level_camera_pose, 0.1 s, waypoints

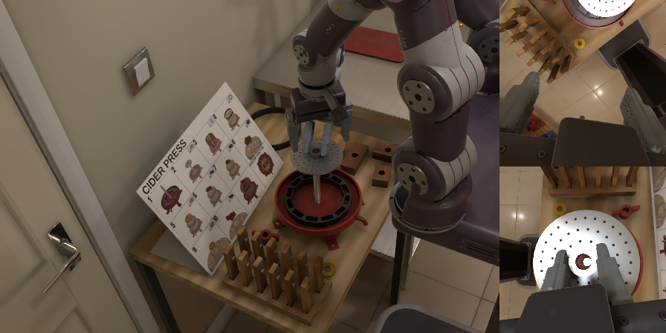R 40 977 978, -20 81 -56, -94 0 34, 31. L 43 813 845, 0 100 0, 99 0 17, 94. Base. Camera 1219, -9 72 69, 99 12 0
R510744495480581444406500534031 L511703461500600500599500517094 B500500500

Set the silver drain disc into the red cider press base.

R510745495480581444406500534000 L511703461499600500599501517094 B499500500
